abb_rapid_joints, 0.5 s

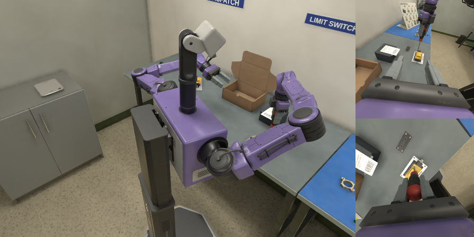R joints 120 15 68 84 90 98 56, 510 -19 201, 0 0 -100, -43 -90 0, 30. L joints 113 111 75 124 127 69 -83, 413 300 259, 39 -85 -34, -91 -42 0, 58. Torso joints 746. Base. Camera -270 -679 942, 30 72 -62, 92 -39 -2
T_ROB_R: MoveAbsJ [119.7,15.3,68.2,83.8,90.2,97.9,56.2], vmax, fine, tool0;
T_ROB_R: g_MoveTo 29.6;
T_ROB_L: MoveAbsJ [113.4,110.6,74.5,123.6,127.2,69.3,-83.4], vmax, fine, tool0;
T_ROB_L: g_MoveTo 57.8;
Set_torso [746.4];
Set_base [0.0,0.0,0.0];

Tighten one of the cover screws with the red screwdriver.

T_ROB_R: MoveAbsJ [119.3,14.6,68.5,82.9,89.9,98.2,-17.1], vmax, fine, tool0;
T_ROB_R: g_MoveTo 19.8;
